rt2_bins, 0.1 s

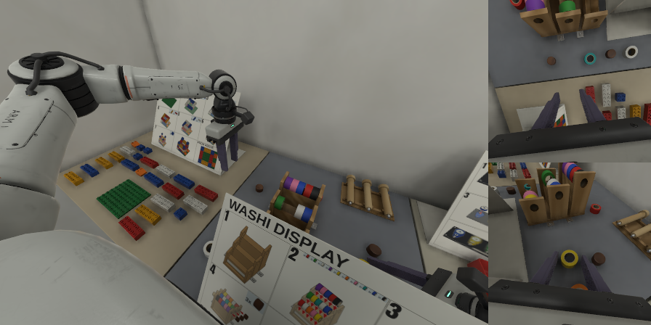R 442 -157 22, 36 61 -71, 86 -51 0, 58. L 504 317 148, 4 0 -100, -100 1 -4, 50. Base. Camera 144 44 514, 67 39 -63, 51 -86 0

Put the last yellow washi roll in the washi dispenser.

0 128 128 127 128 128 128 140 128 128 128 128 128 128 156 128 128 128
